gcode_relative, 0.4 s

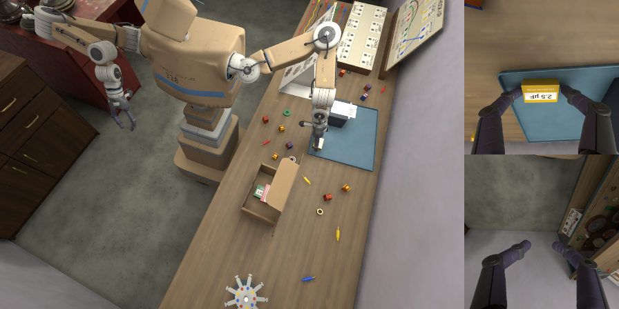R 379 -158 956, 40 12 -91, -5 99 11, 35, tips 0 -26 146, 0 25 147. L 73 653 822, -1 26 -97, -100 -2 0, 63, tips 0 41 146, 0 -38 147. Base. Camera 705 492 1785, -40 -18 -90, -37 93 -3

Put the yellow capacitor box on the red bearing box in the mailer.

T1 G91 G1 X0.0 Y0.0 Z0.0 A0.0 B0.0 C0.0 S34.7
T2 G91 G1 X-0.6 Y0.2 Z0.6 A0.0 B0.0 C0.0 S39.1
T2 M100 (thumb) 0.0 -3.2 -0.8
T2 M100 (index) 0.0 4.8 -1.8
